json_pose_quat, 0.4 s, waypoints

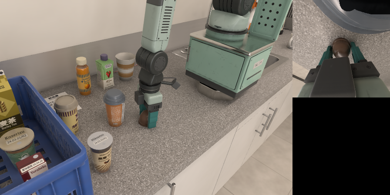R 400 -30 14, 0 0 -100, -30 -95 0, 60. Camera 809 387 492, -57 -60 -56, -75 66 5
{"arm": {"position": [0.400, -0.030, 0.014], "rotation": [0.002, 0.988, -0.153, 0.000], "gripper": 0.060}}

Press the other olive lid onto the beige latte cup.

{"arm": {"position": [0.415, -0.026, 0.133], "rotation": [-0.002, 0.991, -0.135, -0.001]}}
